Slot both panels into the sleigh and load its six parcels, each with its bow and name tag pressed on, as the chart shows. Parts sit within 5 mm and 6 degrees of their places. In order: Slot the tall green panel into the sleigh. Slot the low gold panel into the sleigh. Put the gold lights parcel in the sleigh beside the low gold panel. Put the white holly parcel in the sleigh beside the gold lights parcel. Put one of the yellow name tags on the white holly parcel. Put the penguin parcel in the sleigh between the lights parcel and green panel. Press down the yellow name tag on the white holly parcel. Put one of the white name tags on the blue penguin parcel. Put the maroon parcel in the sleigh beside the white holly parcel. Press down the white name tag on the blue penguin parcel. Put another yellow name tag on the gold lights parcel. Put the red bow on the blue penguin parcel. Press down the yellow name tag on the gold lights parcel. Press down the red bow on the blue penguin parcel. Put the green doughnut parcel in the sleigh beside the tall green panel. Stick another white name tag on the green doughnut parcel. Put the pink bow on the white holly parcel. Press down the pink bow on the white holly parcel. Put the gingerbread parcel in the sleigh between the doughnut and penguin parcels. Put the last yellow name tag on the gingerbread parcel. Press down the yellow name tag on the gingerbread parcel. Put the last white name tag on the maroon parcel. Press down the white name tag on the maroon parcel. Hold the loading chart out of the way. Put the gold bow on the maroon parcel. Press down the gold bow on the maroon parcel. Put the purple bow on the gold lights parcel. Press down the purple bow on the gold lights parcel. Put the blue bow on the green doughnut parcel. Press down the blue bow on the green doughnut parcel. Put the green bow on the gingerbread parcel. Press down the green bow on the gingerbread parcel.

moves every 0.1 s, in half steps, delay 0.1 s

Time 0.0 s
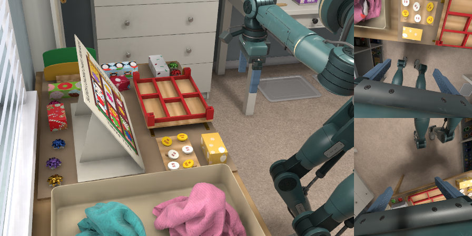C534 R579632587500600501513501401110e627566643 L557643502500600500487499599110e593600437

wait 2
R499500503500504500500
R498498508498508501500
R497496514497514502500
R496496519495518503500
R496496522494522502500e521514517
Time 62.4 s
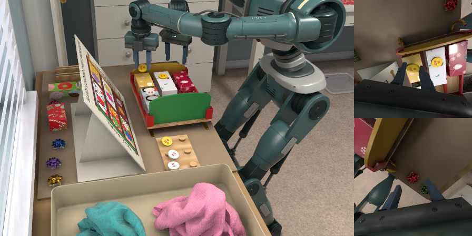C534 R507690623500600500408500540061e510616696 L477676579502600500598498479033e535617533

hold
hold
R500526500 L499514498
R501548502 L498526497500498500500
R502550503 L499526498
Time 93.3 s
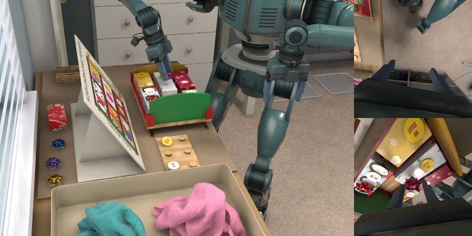C534 R500678566533594492524500597045e450616638 L587664511500600500599500515090e661608500

R500522500
R500516500
R500508500
R500504500500500500510
hold
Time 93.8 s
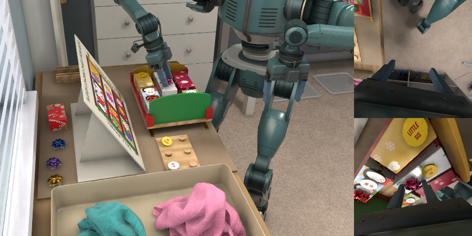C534 R500683567533594492524500597045e450617638 L587664511500600500599500515090e661608500

hold
hold
R500498500501500504500
R498486501505500518500
R495474503510500535500
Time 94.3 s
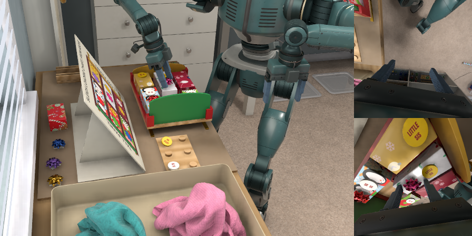C534 R500683567532594492524500597055e450617637 L587664511500600500599500515090e661608500

R492476503512500542500
R493484500511500541460
R494492499505500525460
R498498501503500508464
Re499494496
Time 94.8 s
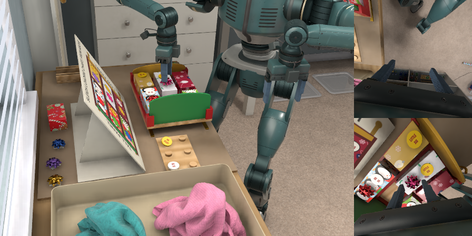C534 R498678567500600499524501597041e449615623 L587664511500600500599500515090e661608500

hold
hold
hold
R500506500
R500512500
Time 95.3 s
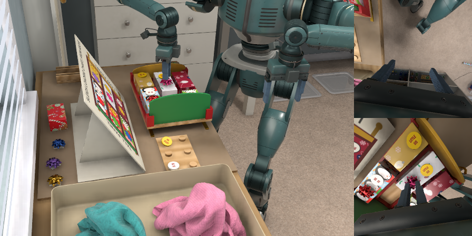C534 R498678567500600500524500597014e449614623 L587664511500600500599500515090e661608500

R500514500
R500512500
hold
hold
R497488502501504497500
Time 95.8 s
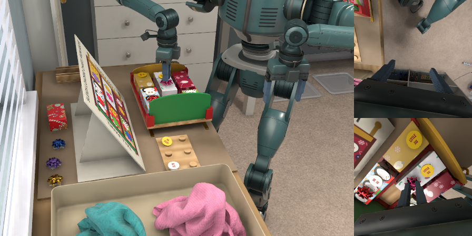C534 R498680567500600500524500597014e449615623 L587664511500600500599500515090e661608500

R488466508499508496540
R463464528496514491540
R437480549495520486540
R412492563494526485540
R400498567493528486540
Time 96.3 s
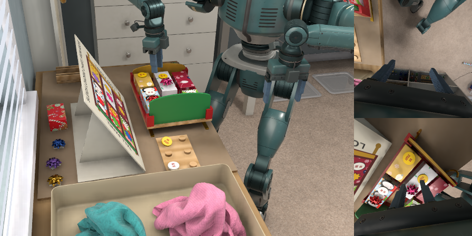C534 R488673575508600497537500593041e451614640 L587664511500600500599500515090e661608500

R392504558493528486500
R385508545491528484500
R376510525490530485500
R374514507488530486500
R373516488489530488500
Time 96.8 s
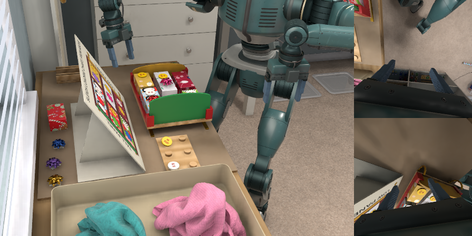C534 R456675586521596484561500579076e462614668 L587664511500600500599500515090e662608500

R374518473489530488500
R376522457488530489500
R379522445486530490500
R387522432484530491500e460506411
R395524419484530491500e461504395
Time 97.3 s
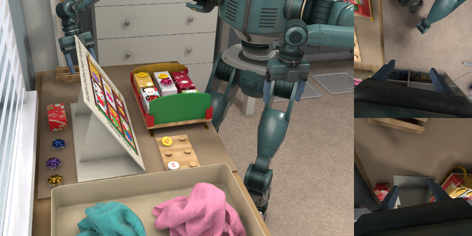C534 R422680576526590465581499559076e455615655 L587664511500600500599500515090e661608500

R411524399484532494500e472516386
R431520390484530494500e483526388
R460520404487524495500
R482512425491518497500
R495506455494510499500
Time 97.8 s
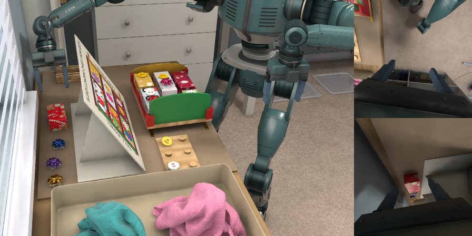C534 R403686551521582446593500536076e449620626 L587664511500600500599500515090e661608500

hold
hold
hold
R512518479
R523536460
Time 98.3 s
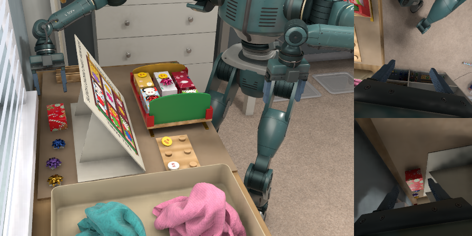C534 R403687547519581445594500533076e449621622 L587664511500600500599500515090e661608500

R521540454
R511532460
R507524471
R505516479
R504510488
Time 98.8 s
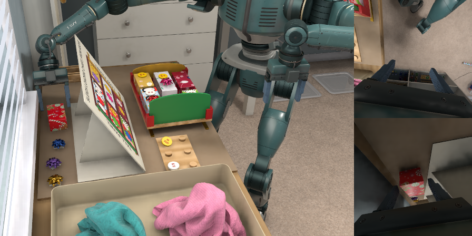C534 R407696536520581445594500533076e451626613 L587664511500600500599500515090e661608500

R503506493500500500470
hold
hold
hold
hold
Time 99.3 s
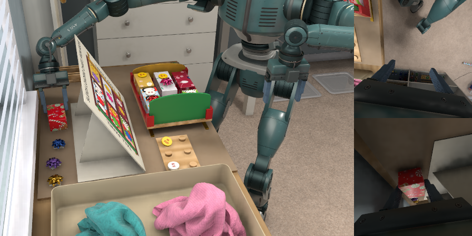C534 R408697535520581445594500533056e451627611 L587664511500600500599500515090e661608500

hold
R498498501
R497494507
R497490517
R491488540
R483490563500502500500
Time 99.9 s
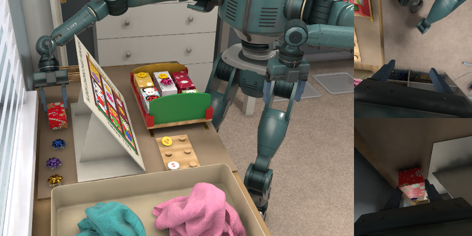C534 R407696537520581445594500533055e451626613 L587664511500600500599500515090e661608500

R480494580
R479498592499502498500
R481498599
R484500596500502500500
R494500589500504500500
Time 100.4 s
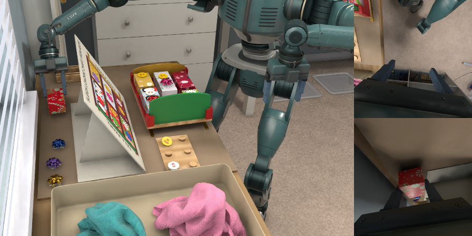C534 R402694559519581444595500532055e450623629 L587664511500600500599500515090e661608500

R506502579500504500500
R516506562500504500500
R521508541
R519508524
R512506511500502500500
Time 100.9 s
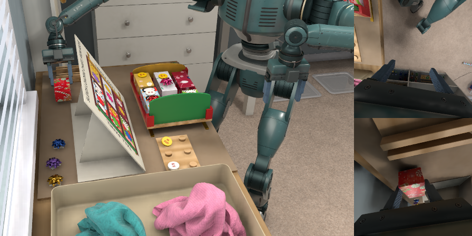C534 R403695578517581444596500528055e452620646 L587664511500600500599500515090e661608500

R508506504
R501504502500500500517
R500502500
hold
hold
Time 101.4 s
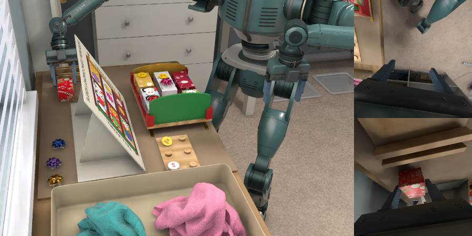C534 R405697580516581443596500528067e453620648 L587664511500600500599500515090e661608500

R500500500504500499500
R503494493522500504500
R507488485542500512500
R506488481555500516500
R504492481557500516500
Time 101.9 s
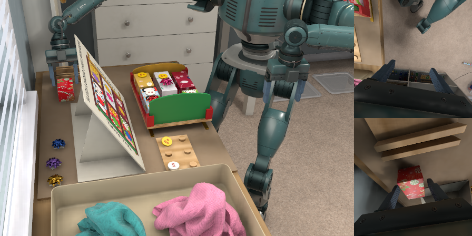C534 R406696579513590458596500528072e452618647 L587664511500600500599500515090e661608500

R502496482554500514500
R503498486545500512500
R501498494525500507500e492490460
R500500500508500502500
R500500500
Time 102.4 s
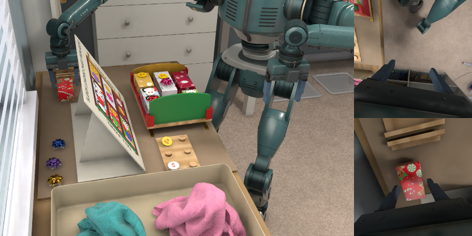C534 R407694575500600499596500527072e449616633 L587664511500600500599500515090e661608500

hold
R500500500
R499504503
R498508504498502501500
R498510504
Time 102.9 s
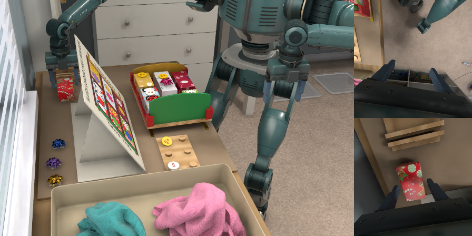C534 R406694575500600500596500527072e449616632 L587664511500600500599500515090e661608500

R499508503
R500506500
R500504500
hold
R500502500500500500474
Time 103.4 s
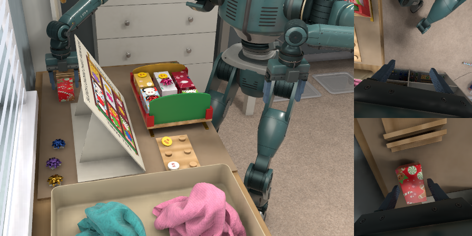C534 R406696575500600500596500527072e449617632 L587664511500600500599500515090e661608500

hold
R500500500
hold
hold
hold
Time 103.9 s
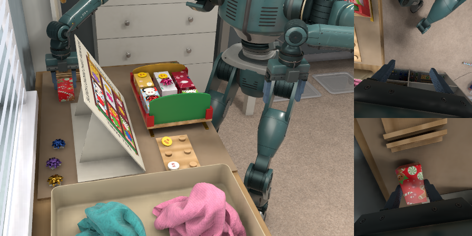C534 R406697575500600500596500527055e449617632 L587664511500600500599500515090e661608500

R500494500
R500470500500496500500
R501442502500490500500
R507428510500476500500
R515434526502460499500
R533454558502448499500
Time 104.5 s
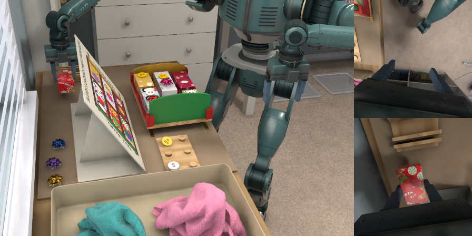C534 R407686576500600499593500536055e450614636 L587664511500600500599500515090e661608500

R551474584500440500500
R564484582500436500500
R576486564500434500500e542510588
R590480525501428497500e534510559
R604472491501422497500e523506533
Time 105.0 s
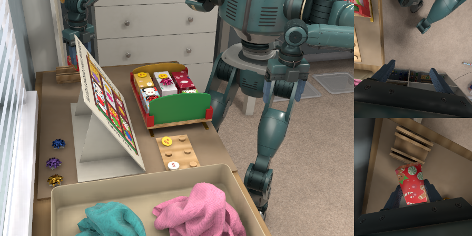C534 R421678595499600500559501581055e458614661 L587664511500600500599500515090e661608500

R607466465500422500500e505502507
R607464448500426500500
R604462435501430497500
R600464430501432497500
R597464426501434497500
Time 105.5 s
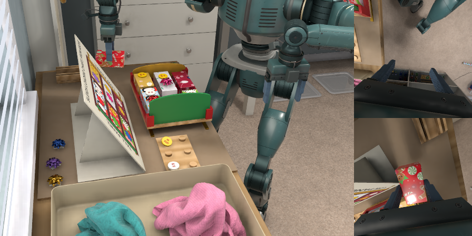C534 R450668586499600500491500600055e458614661 L587664511500600500599500515090e661608500

R596464421499436498500
R593466421500438500500e468474401
R593470421500434500500e475466386
R593476421499432498500
R593484421499428498500
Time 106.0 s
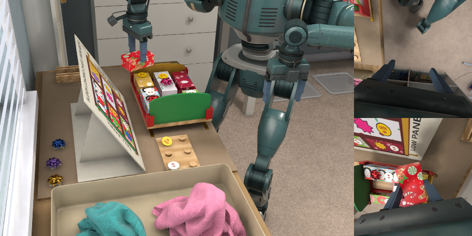C534 R476659565499600500433499575055e450608635 L587664511500600500599500515090e661608500

R593500421499420498500
R590516423499416498500
R575542436499416498500e520506396
R556564451499420498500
R534570472497438499500
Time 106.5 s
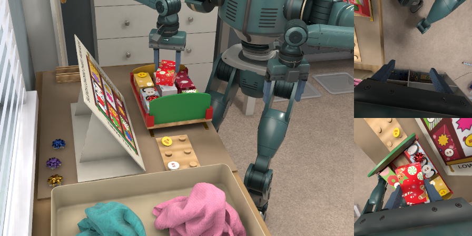C534 R501662545500600501400500507055e452605602 L587664511500600500599500515090e661608500

R514560488497458499500
R502534496499478498500
R499512498
hold
hold
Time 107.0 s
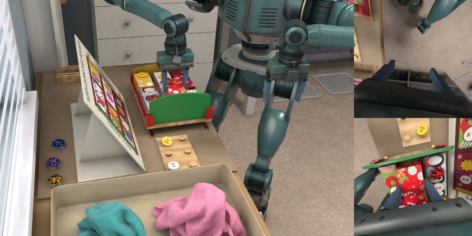C534 R506674541501600500404501472055e454611595 L587664511500600500599500515090e661608500

R502518496
R503538493499500503500
R501542494
R501536497
R502530499
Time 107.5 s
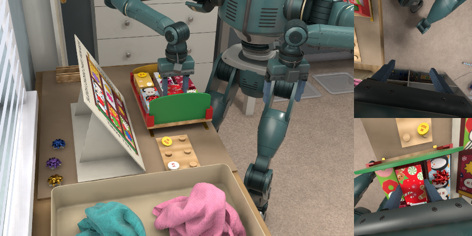C534 R506681540499600500404499472055e455614593 L587664511500600500599500515090e661608500

R500526500
R500520500
R500514500
R500508500
R500504500500500500510
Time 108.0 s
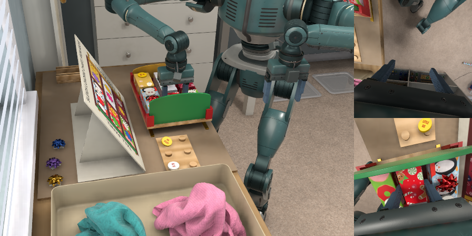C534 R506687540499600500404500472055e455618593 L587664511500600500599500515090e661608500

R500502500499500498506
hold
hold
hold
hold
R500468500 L469510497504494499460
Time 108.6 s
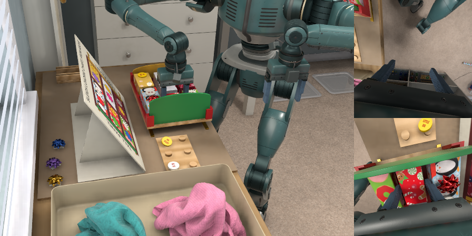C534 R506688540500600500404500472061e455618593 L587664511500600500599500515090e661608500

R498434501500500500529e498462504 L434520497510488500460e437504473
R490420507 L404530496514482503460e411508469
R479420519 L386536494516478506464e399520473
R454436546 L375540495519476506500e395528478
R427458570 L372540494517476507500e397532489
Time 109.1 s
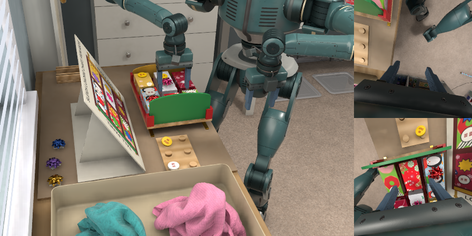C534 R504671542500600499404500472084e454609597 L568670510497599510596500528063e643611493

R413476585 L372540494517474507500e398534497
R409484590 L373538493516474509500
R409490590 L372538491517476510500
R412496588 L372538491515476511500
R428500572 L372538491515476511500
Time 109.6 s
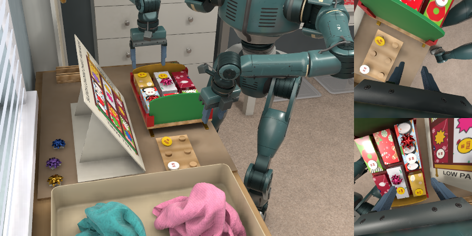C534 R481664564500600499404500472090e449610633 L532681507486596526587499549045e614620493

R448500551 L377536491514476513500
R471500525 L399528492511480512500
R491502508 L428520494508486509500
L461510496503492505500
R500500500
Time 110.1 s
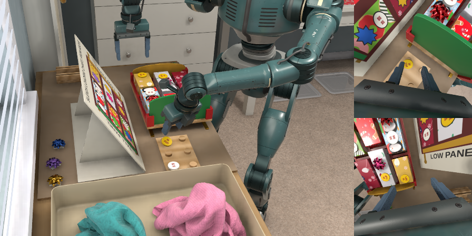C534 R469664576501600500404500472090e453612650 L503690504472590534576499565045e591630502

hold
hold
L498520497496506498500
L496540498491510494500
L497542499492508496500
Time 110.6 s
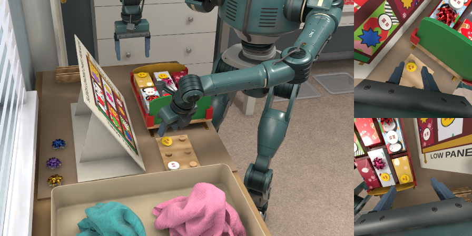C534 R469664576500600500404500472090e453612649 L501692504473590533576500565045e588631504

L497534499496504498500
L500526500
L500518500
L500510500
L500504500500500500484
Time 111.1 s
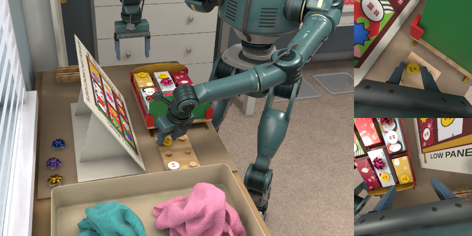C534 R469664576500600500404500472090e453612649 L501701504476592530579500561045e584634508

L500502500
hold
hold
L500496500
L500472500497504499500
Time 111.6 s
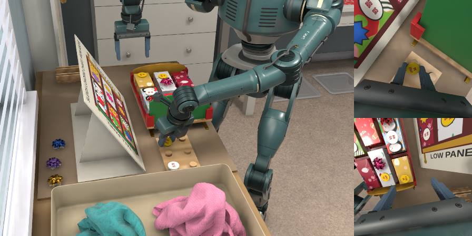C534 R469664576500600500404500472090e453612649 L501701504476592530579500561033e584634508

L502442499496510498500
L503412498494518495500
L504394499490526492500
L507386507487532492500
L515396519488534494500
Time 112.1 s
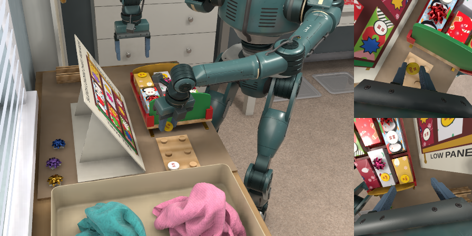C534 R469664576500600500404500472090e453612649 L501683503483595528586501550033e583623506

L526426538487532495500
L535458561487530495500
L529478587488530496500
L517488605488532496500
L499494615486534497500
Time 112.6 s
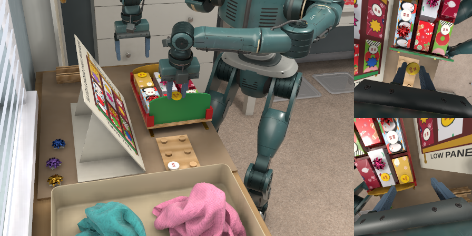C534 R469664576500600500404500472090e453612649 L508665518495598518598501522033e585611504

L489500610484534499500
L485524591486534500500
L488548567487532502500
L492558537490526502500
L496552515491520501500
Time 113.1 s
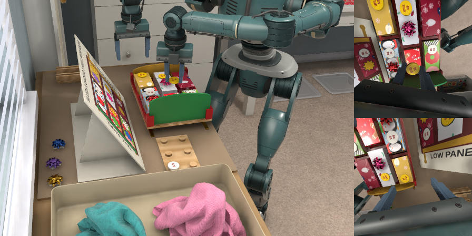C534 R469664576500600500404500472090e453612649 L505670544500600504599500489033e574609512

L498530504
hold
L500500500
hold
L500502500
L500514500
